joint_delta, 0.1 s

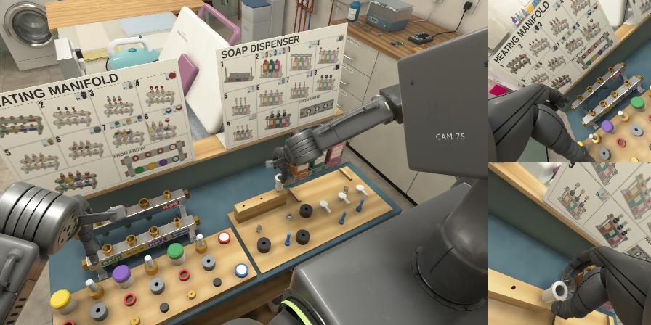R joints 99 35 -120 112 48 -70 107, 527 -132 152, 0 0 -100, 96 -26 0, 46, tips 13 10 105, 20 69 105, 5 69 105, -8 34 56, -18 32 50. L joints 136 96 -115 134 78 -79 39, 401 348 332, 0 0 -100, -100 0 0, 81, tips 13 10 103, 18 -89 104, 3 -90 105, -11 -90 102, -24 -88 86. Torso joints 829. Base. Camera 17 250 794, 64 -33 -69, -45 -89 1

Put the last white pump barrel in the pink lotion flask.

R493502505498497499497501t500500500m500500500r500500500l500500500 L498502498501497503500500 T502 B500500500
